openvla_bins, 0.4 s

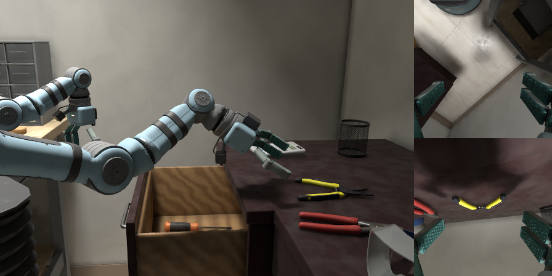R 173 55 796, 84 54 8, 12 -33 93, 120. L -389 43 1149, -1 97 25, -77 -17 62, 120. Camera 554, 1 -97 -25

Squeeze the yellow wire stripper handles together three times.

157 146 128 128 118 125 255 128 128 128 128 128 128 255
